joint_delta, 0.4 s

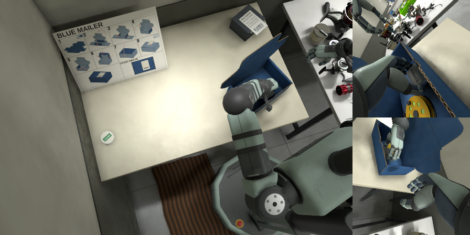R joints 157 41 -36 122 -22 -13 -85, 381 -363 143, -1 0 -100, 77 64 -1, 33, tips 12 17 104, 18 62 105, 3 62 105, -11 63 102. L joints 106 -13 38 91 0 -1 -66, 395 -153 44, 0 0 -100, -8 100 0, 55, tips 12 -6 105, 18 -73 105, 4 -73 105, -11 -72 102. Torso joints 758. Base. Camera 195 436 1291, 24 -14 -96, -53 -85 -1

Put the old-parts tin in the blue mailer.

R500500500500500500500501t500500500 L475500497486503506485485t501478498i499511500m500507499r500502500
